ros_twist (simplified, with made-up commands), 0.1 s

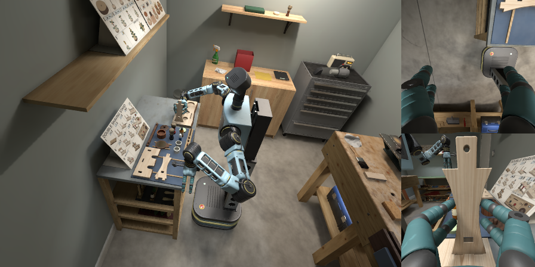R 437 -277 131, 3 100 -1, 100 -3 -1, 40, tips 18 -28 130, 19 28 130, -19 29 130, -19 -28 130. L 263 420 218, 0 0 -100, 0 -100 0, 112, tips 19 66 131, 19 -66 131, -19 -66 131, -19 66 131. Base. Camera 227 1080 1155, 1 -74 -67, -99 -11 11

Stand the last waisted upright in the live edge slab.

right_twist: {linear: {x: 0.000, y: 0.000, z: 0.000}, angular: {x: 0.00, y: 0.00, z: 0.00}}
right_gripper: {position: 0.044}
right_thumb: {thumb_x: 0.000, thumb_y: -0.015, thumb_z: -0.001}
right_index: {index_x: 0.000, index_y: 0.011, index_z: 0.000}
right_middle: {middle_x: 0.000, middle_y: 0.000, middle_z: 0.000}
right_ring: {ring_x: 0.000, ring_y: -0.013, ring_z: 0.000}
left_twist: {linear: {x: 0.000, y: 0.000, z: 0.000}, angular: {x: 0.00, y: 0.00, z: 0.00}}
left_gripper: {position: 0.112}
left_thumb: {thumb_x: 0.000, thumb_y: 0.000, thumb_z: 0.000}
left_index: {index_x: 0.000, index_y: 0.000, index_z: 0.000}
left_middle: {middle_x: 0.000, middle_y: 0.000, middle_z: 0.000}
left_ring: {ring_x: 0.000, ring_y: 0.000, ring_z: 0.000}
cmd_vel: {linear: {x: 0.000, y: 0.000}, angular: {z: 0.00}}
